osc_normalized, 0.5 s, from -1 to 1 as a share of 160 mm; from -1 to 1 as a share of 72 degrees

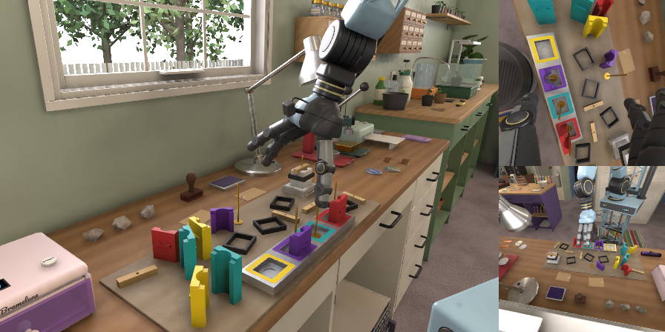R 636 77 156, 13 30 -95, 97 16 19, 152, tips 0 -92 176, 30 124 157, 0 90 178, -30 124 157. Camera 32 463 415, 86 -40 -32, -42 -91 1

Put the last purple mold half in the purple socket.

[0.133, 0.194, -0.028, -0.062, 0.017, 0.212, -0.66, 0.000, 0.096, -0.003, 0.000, 0.000, 0.000, 0.000, -0.110, -0.001, 0.000, 0.000, 0.000]
